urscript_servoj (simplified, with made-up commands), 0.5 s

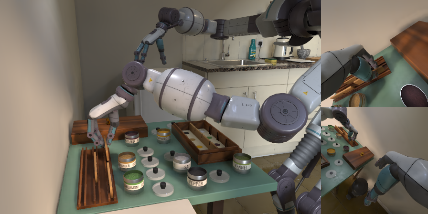R joints 83 81 -49 115 80 -62 14, 660 -417 1052, 1 0 -100, 94 34 1, 119, tips 21 -14 152, 30 130 154, 6 130 155. L joints 77 10 -44 73 17 -76 39, 924 0 839, 1 0 -100, -100 0 -1, 1, tips 21 -47 153, 33 -68 154, 9 -68 154. Torso joints 443. Base. Camera 940 857 1196, -23 -93 -28, -97 25 -1
right: servoj([1.4486, 1.4141, -0.8575, 2.0105, 1.4018, -1.0867, 0.2386])
right: rq_move(0)
right: set_thumb([0.021, -0.014, 0.152])
right: set_index([0.030, 0.130, 0.154])
right: set_middle([0.006, 0.130, 0.155])
left: servoj([1.3517, 0.1828, -0.7667, 1.2817, 0.2965, -1.3343, 0.6727])
left: rq_move(254)
left: set_thumb([0.021, -0.047, 0.153])
left: set_index([0.033, -0.068, 0.154])
left: set_middle([0.009, -0.068, 0.154])
set_torso([0.443])
set_base([0.000, 0.000, 0.0000])

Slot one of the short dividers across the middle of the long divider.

right: servoj([1.4473, 1.4147, -0.8584, 2.0103, 1.4016, -1.0852, 0.2382])
left: servoj([1.3115, 0.2841, -0.7704, 1.5184, 0.4410, -1.3881, 0.5195])
left: rq_move(255)
left: set_thumb([0.023, -0.065, 0.147])
left: set_index([0.031, -0.059, 0.151])
left: set_middle([0.008, -0.059, 0.150])
